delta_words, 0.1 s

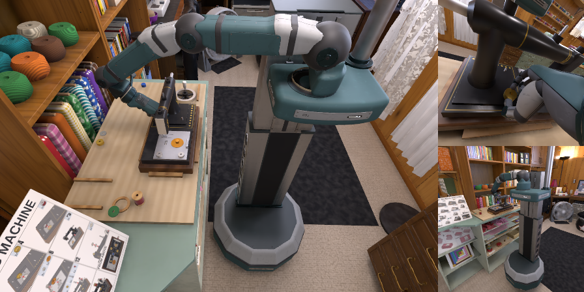R -221 651 710, 19 96 21, 87 -7 -48, 11, tips 15 29 109, 20 64 108, 6 45 69. Base. Camera 1606, 2 75 66, 100 -2 0

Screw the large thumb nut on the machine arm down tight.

R right 2 down 1 away 1 tipaway 0 close 11t504504496i498496498m500500500 B500500500
